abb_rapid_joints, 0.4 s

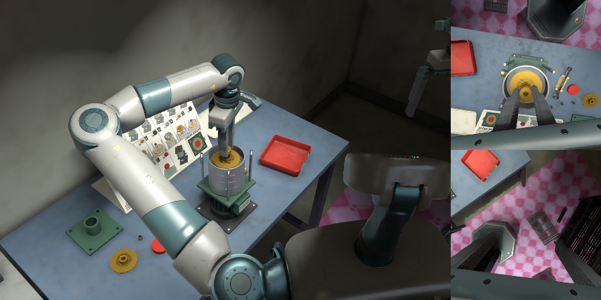R joints 147 55 -114 108 -53 104 -130, 455 -345 419, 1 0 -100, 0 -100 0, 128. L joints 117 41 -98 110 -68 92 -53, 534 194 273, 0 0 -100, -85 53 0, 27. Torso joints 618. Base. Camera -313 318 1088, 71 -10 -69, -14 -99 0
T_ROB_R: MoveAbsJ [147.3,55.3,-113.7,107.5,-53.4,104.4,-129.8], vmax, fine, tool0;
T_ROB_R: g_MoveTo 128.0;
T_ROB_L: MoveAbsJ [116.8,40.9,-97.9,110.4,-68.0,92.3,-53.3], vmax, fine, tool0;
T_ROB_L: g_MoveTo 26.7;
Set_torso [618.1];
Set_base [0.0,0.0,0.0];

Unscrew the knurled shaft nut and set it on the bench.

T_ROB_R: MoveAbsJ [147.3,55.3,-113.8,107.5,-53.4,104.3,-129.8], vmax, fine, tool0;
T_ROB_L: MoveAbsJ [123.2,40.1,-107.0,110.4,-64.8,86.2,10.0], vmax, fine, tool0;
T_ROB_L: g_MoveTo 0.0;
